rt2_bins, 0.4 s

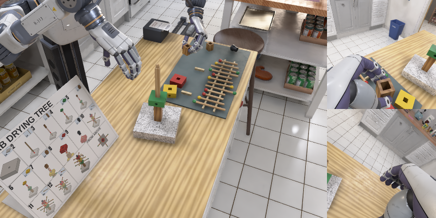R 680 -207 381, -1 0 -100, 95 32 -1, 80, tips 15 -1 124, 21 95 125, 4 94 125, -12 95 122, -28 94 107. L 577 236 191, -5 -69 -72, -100 7 0, 24, tips 15 -27 125, 24 -66 125, 6 -65 126, -10 -42 57, -22 -42 51. Base. Camera 1229 -622 882, -48 52 -70, 73 68 1

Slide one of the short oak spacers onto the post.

0 128 128 128 128 128 128 41 128 128 128 128 128 128 128 128 128 128 128 128 128 128 128 149 65 164 128 128 163 231 128 128 128 128 128 128 128 128 128 127 127 127 128 128 128 128 128 128
